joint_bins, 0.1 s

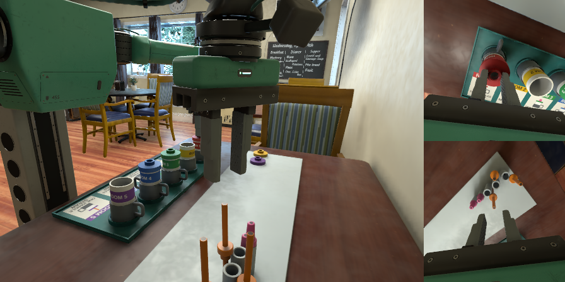R joints 95 39 -96 74 -85 89 -113, 710 -289 218, 0 1 -100, -53 -85 -1, 29. L joints 85 53 -99 127 80 -82 -96, 445 208 116, 1 0 -100, 15 -99 0, 23. Torso joints 603. Base. Camera 791 -539 326, -36 89 -28, 93 38 2

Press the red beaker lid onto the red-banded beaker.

128 128 128 128 128 128 128 67 128 128 128 128 128 128 128 31 128 128 128 128
